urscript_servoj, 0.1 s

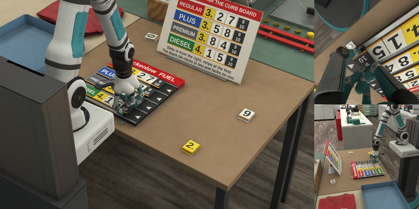R joints -3 18 142 -3 18 9, 396 14 41, 5 -1 -100, 100 -6 5, 50, tips 0 -38 149, -20 7 93, 17 25 147, -18 25 147, 13 4 121. Torso joints 665. Base. Camera -823 -895 1280, 65 42 -63, 54 -84 0
servoj([-0.0508, 0.3072, 2.4739, -0.0485, 0.3097, 0.1602])
rq_move(175)
set_thumb([0.000, -0.038, 0.149])
set_index([-0.020, 0.007, 0.093])
set_middle([0.017, 0.025, 0.147])
set_ring([-0.018, 0.025, 0.147])
set_little([0.013, 0.004, 0.121])
set_torso([0.665])
set_base([0.000, 0.000, 0.0000])

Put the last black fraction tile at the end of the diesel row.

servoj([-0.0491, 0.3165, 2.4630, -0.0414, 0.3228, 0.1504])
rq_move(198)
set_thumb([0.000, -0.027, 0.146])
set_index([-0.020, 0.006, 0.093])
set_middle([0.016, 0.017, 0.144])
set_ring([-0.016, 0.017, 0.145])
set_little([0.014, 0.005, 0.119])
